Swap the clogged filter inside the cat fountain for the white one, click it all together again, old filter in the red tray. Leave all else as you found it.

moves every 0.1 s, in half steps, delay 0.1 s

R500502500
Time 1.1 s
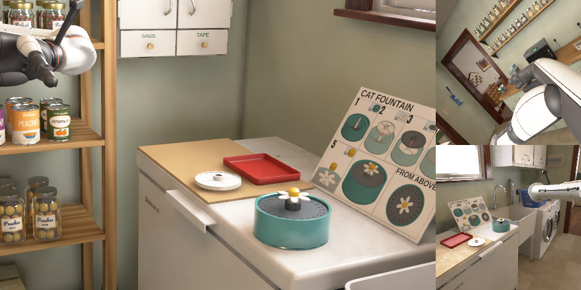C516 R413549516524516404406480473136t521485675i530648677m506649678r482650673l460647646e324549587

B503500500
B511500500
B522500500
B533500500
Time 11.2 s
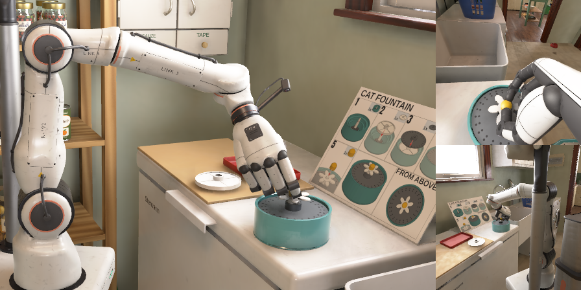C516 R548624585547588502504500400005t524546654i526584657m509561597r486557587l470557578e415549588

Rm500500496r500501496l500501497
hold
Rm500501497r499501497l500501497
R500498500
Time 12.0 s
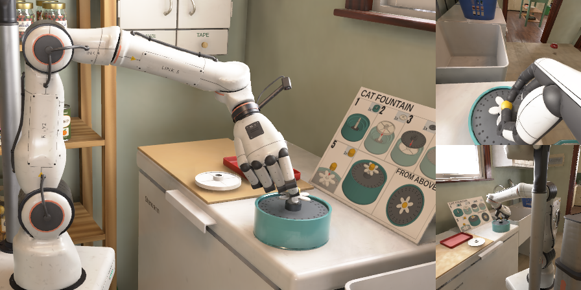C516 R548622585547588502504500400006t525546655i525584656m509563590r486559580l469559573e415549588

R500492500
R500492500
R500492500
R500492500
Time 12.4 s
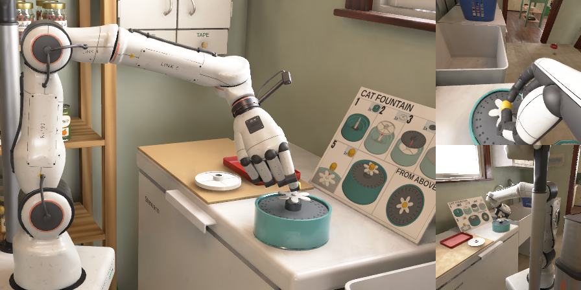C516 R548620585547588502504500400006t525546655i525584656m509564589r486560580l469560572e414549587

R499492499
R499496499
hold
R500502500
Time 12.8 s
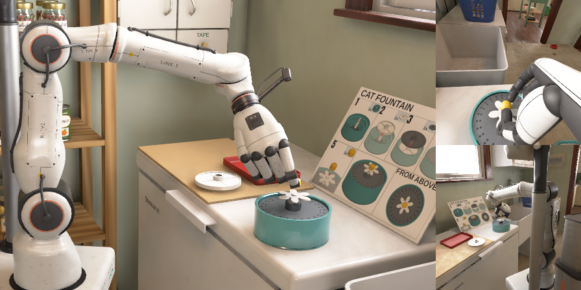C516 R548618585547588502504500400006t525546655i525584656m509564589r486560580l469560572e414549587

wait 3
R492486506500504500500t502517492i503484492r499501499
R478474515500512500500t501513494i502488494
R453474533500520500500t501511495i502490495
R434486548499524501500t501509496i502491496
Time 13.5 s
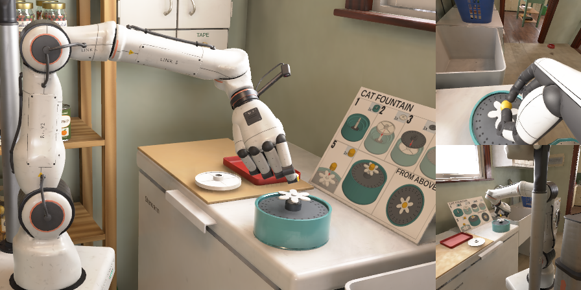C516 R546615586547588500500500400006t525546655i525584656m509564589r485561579l469560572e413549587

R424508555500528500500t501508496i501492496
R425536554500528500500t501507497i501493497
R439564545500528503500i501494497
R453584536500528503500t501506497
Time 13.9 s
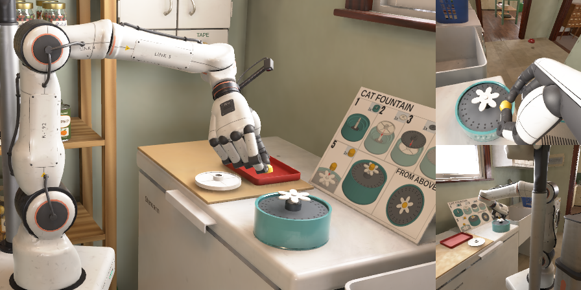C516 R531616596547588491481500402006t525546655i525584656m509564589r485561579l469560572e412549587

R472594521500524503500i501495498
R486596509501518501500t500506497
R496588502503510503500
R500574500t500505497
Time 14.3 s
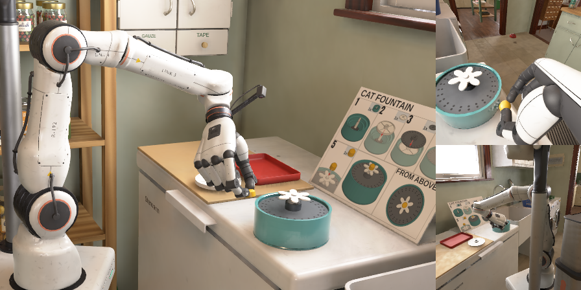C516 R524635601545588482464499407006t525546655i526583656m509564589r485561579l469560572e420550593

R499554499
R499536499t500504498i500497499
R499520499t500502500i500499500
R499510499t500499500i500501500
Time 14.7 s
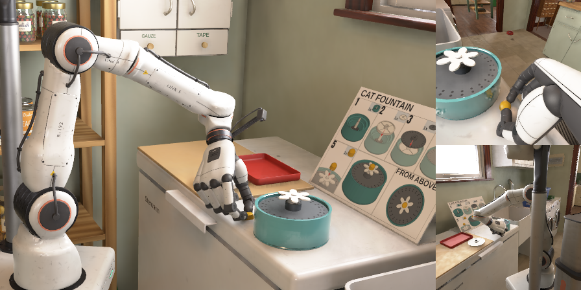C516 R524647601544588482463499407006t525546654i525583656m509564589r485561579l469560572e425550595

Ri500501500
R500504500t500497500i500502499
R500504500t500497500i500503500
Rt500494500i499507500m500499503r500499502l500499502
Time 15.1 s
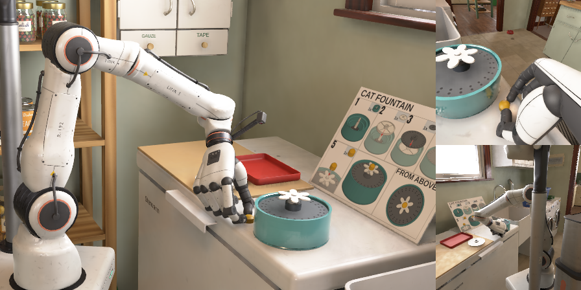C516 R524648601543588482463500407008t525545654i525585656m509564589r485561579l469560572e425550595

Rt499497500m500499508
Ri499505500m500499508r500497508l501497507
Rm500500509r500498506l502496506
Rm500499508l501498507
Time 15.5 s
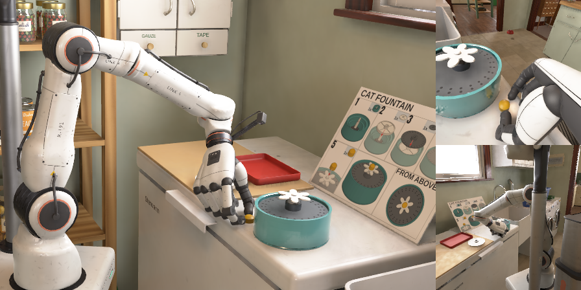C516 R524648601543588482463500407015t524541654i524592656m509563596r485559583l468558575e425550595

R500500500m500499507r500500503l501499506
Rr500500503l500501504
Rm500500502r500500503l501500503
Rr500500503
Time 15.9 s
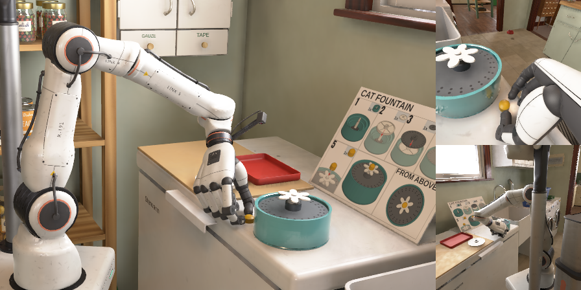C516 R524648601543588482463500407015t524541654i524593656m509562604r486558590l469556583e425550595

Rm500500501r500500503
hold
R500492500t499494500i499506500r500499502
R500476500t498489505i498511505
R501454499500494503500t496489508i498512509
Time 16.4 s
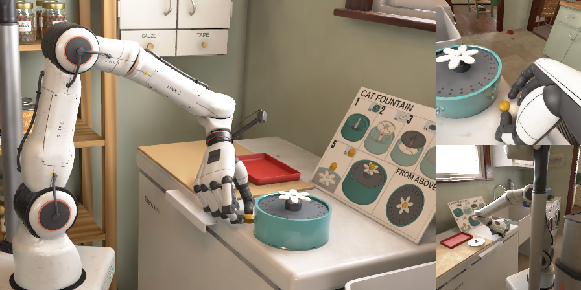C516 R524646601543588482463500407020t524538654i524596656m509562605r486557593l470555585e425550595

R501438496500484508500i498508508
R503428494499476513500t497497504i499503504
R505422494499472516500t499498502
R510420493498472517500
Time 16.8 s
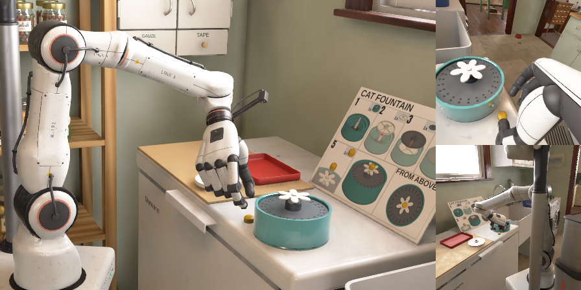C516 R524633601539591488476498403034t520528663i521606665m509562605r486557594l470555585e419549591

R511420491498472517500t501499501
R515424487498470517500t502499501
R519424482499470516500
R526430475499470516500t501500500
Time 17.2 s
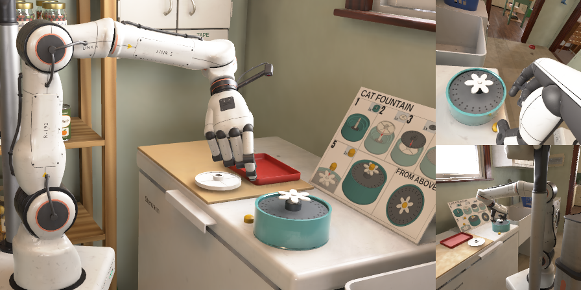C516 R526615599528596495499495400036t521527664i521606665m509562605r486557594l470555585e413549588

R537440466499470516500
R548464460499470516500
R558492453498470514500
R558522453498472514500
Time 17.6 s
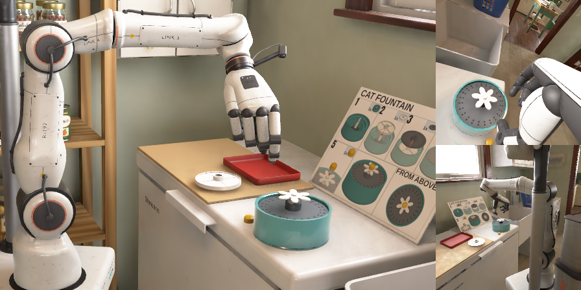C516 R534604592516599500521497402035t522527664i521606665m509562605r486557594l470555585e414549588

R554546457498470514500
R541554467499472513500
R526550481499478510500
R515536492499488504500
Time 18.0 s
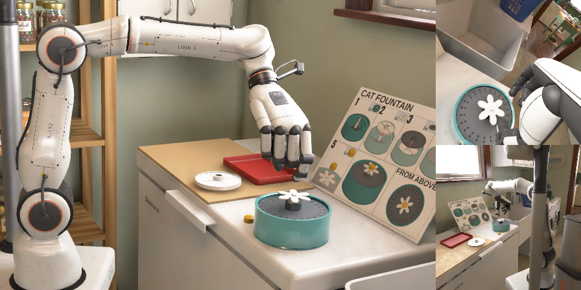C516 R544612584504600501542500409035t522527664i521606665m509562605r486557594l470555585e422550589

hold
R499508501499498499500
hold
hold
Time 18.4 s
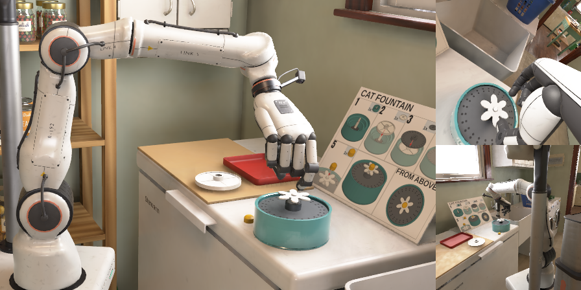C516 R545616583502600501546500411035t522527664i521606665m509562605r486557594l470555585e423550589

R507514504
R513526507
R513536507
R509536503501498499500
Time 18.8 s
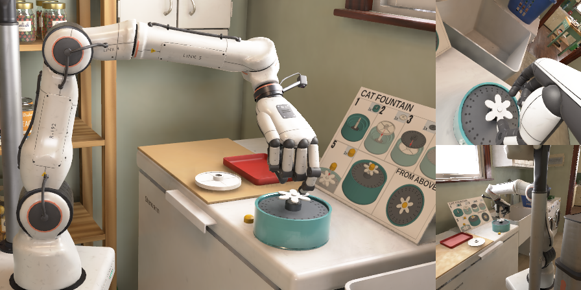C516 R547619584502600500546500411035t522527664i521606665m509562605r486557594l470555585e425550590

R504532501
R500524500t500502495i501497495
R497516500500500500500t502508491i502492491
R499508499t502511492i502489492
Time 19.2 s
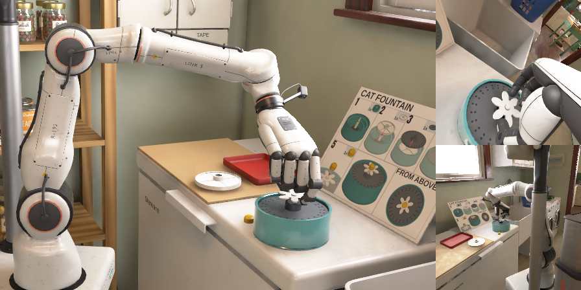C516 R548626585502600501546500411033t522529661i522604663m509562605r486557594l470555585e426550590

R500504500t502510495i502490496
Rt501507498i500497499
Ri500499499
Rt501508498
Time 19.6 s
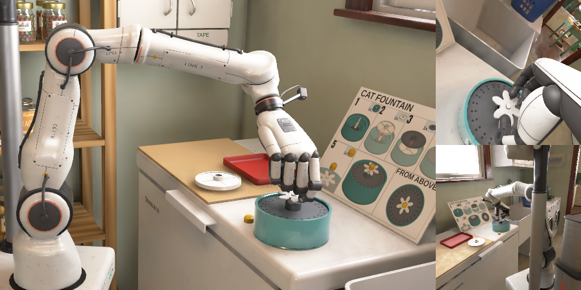C516 R548626585502600501546500411024t523534656i524598657m509562605r486557594l470555585e426550590

hold
Rt501506498
Rt501508498i500499499
Rt501502498i500498499
R501502496t501504498i501495499m500500498r500500499l500500499
Rt501507497i501492498m500499495r500500496l501500496
Rt501509497i501492497
